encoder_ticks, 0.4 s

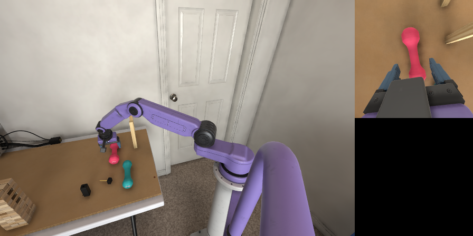R joints -3 -6 72 56 -26 42 71, 699 32 94, 27 -26 -93, -70 -72 0, 80. Camera 21 460 701, 40 -77 -50, -89 -46 0
2017,1975,2863,2682,1749,2529,2860,80

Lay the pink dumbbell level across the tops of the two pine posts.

2018,1977,2880,2668,1748,2525,2858,58
